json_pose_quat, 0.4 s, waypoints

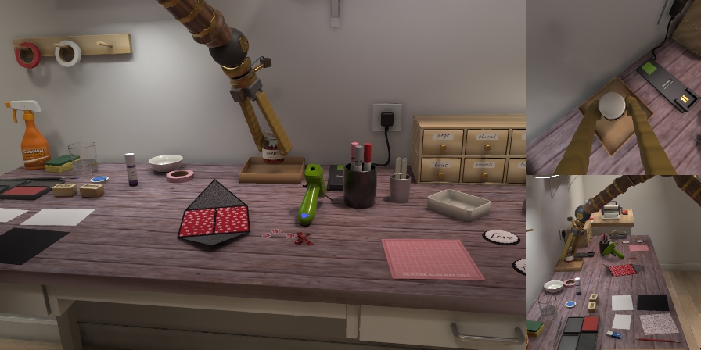R 1098 433 87, 46 11 -88, 23 -97 0, 63. Camera 347 -629 422, 53 79 -31, 82 -57 -5
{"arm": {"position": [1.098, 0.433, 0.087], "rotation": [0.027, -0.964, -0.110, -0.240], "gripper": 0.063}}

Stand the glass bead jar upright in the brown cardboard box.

{"arm": {"position": [1.096, 0.433, 0.059], "rotation": [0.025, -0.964, -0.108, -0.242], "gripper": 0.050}}
